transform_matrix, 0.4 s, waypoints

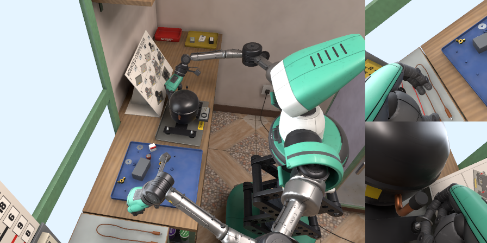R 584 -346 849, -4 1 -100, 60 80 -2, 0, tips 18 38 106, 19 52 107, 7 43 67, -10 42 60, -22 40 54. L 562 343 1002, -21 -12 -97, -98 9 20, 40, tips 15 -19 124, 24 -74 125, 7 -74 125, -10 -40 66, -21 -39 60. Base. Camera 393 747 1848, 9 -68 -73, -99 -14 0
right matrix: -0.796 0.604 -0.045 0.584 0.604 0.797 0.008 -0.346 0.040 -0.021 -0.999 0.849; gripper: 0.000; thumb: 0.018 0.038 0.106; index: 0.019 0.052 0.107; middle: 0.007 0.043 0.067; ring: -0.010 0.042 0.060; little: -0.022 0.040 0.054
left matrix: -0.067 -0.976 -0.208 0.562 -0.989 0.093 -0.117 0.343 0.133 0.197 -0.971 1.002; gripper: 0.040; thumb: 0.015 -0.019 0.124; index: 0.024 -0.074 0.125; middle: 0.007 -0.074 0.125; ring: -0.010 -0.040 0.066; little: -0.021 -0.039 0.060
base: 0.000 0.000 0.000

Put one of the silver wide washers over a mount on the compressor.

right matrix: -0.781 0.624 -0.030 0.585 0.624 0.781 0.019 -0.346 0.035 -0.004 -0.999 0.913; thumb: 0.018 0.039 0.105; index: 0.019 0.051 0.106; middle: 0.007 0.044 0.067; little: -0.021 0.041 0.053
left gripper: 0.039; thumb: 0.015 -0.019 0.125; ring: -0.010 -0.041 0.066
